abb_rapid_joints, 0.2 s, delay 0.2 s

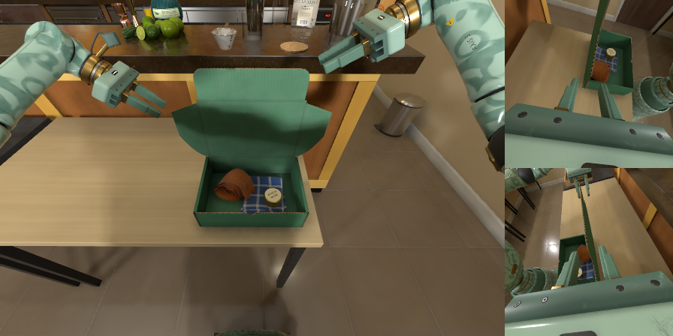R joints 92 31 -45 58 151 -113 -21, 623 -162 374, 0 85 -53, 100 1 1, 34. L joints 90 40 -61 54 155 -111 -39, 624 244 263, -1 -76 -65, -100 1 0, 35. Torso joints 262. Base. Head 0 49. Camera 176 0 534, 66 0 -75, 0 -100 0
T_ROB_R: MoveAbsJ [92.3,31.2,-45.2,58.0,151.5,-113.4,-21.2], vmax, fine, tool0;
T_ROB_R: g_MoveTo 34.2;
T_ROB_L: MoveAbsJ [90.0,40.1,-61.2,54.1,155.2,-111.1,-38.8], vmax, fine, tool0;
T_ROB_L: g_MoveTo 34.7;
Set_torso [262.3];
Set_base [0.0,0.0,0.0];
Set_head [0.0,48.6];

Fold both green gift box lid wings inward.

T_ROB_R: MoveAbsJ [88.4,28.5,-45.2,63.0,144.9,-105.9,-22.2], vmax, fine, tool0;
T_ROB_L: MoveAbsJ [84.1,37.8,-57.2,59.5,147.5,-104.5,-38.7], vmax, fine, tool0;
Set_torso [261.0];
Set_base [-0.1,0.0,0.0];
Set_head [0.1,48.6];
